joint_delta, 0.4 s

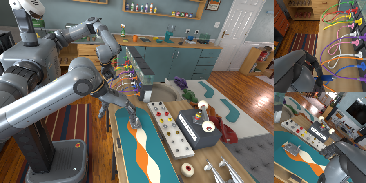R joints -22 85 49 107 -91 82 -172, 445 -421 1174, 0 -1 -100, 100 0 0, 96, tips 17 -13 122, 29 106 123, 6 107 125, -18 107 121. L joints 110 40 -89 97 -81 96 27, 475 -8 1091, 54 -17 -83, 43 -78 45, 0, tips 16 -36 107, 24 -52 108, 6 -45 63, -14 -43 56. Torso joints 665. Base. Camera 394 -825 1570, 24 79 -56, 97 -21 12

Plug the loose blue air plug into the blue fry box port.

Rt500500500 L491405460352444498436501t503489495i499510494m500500500r500500500 B500500500
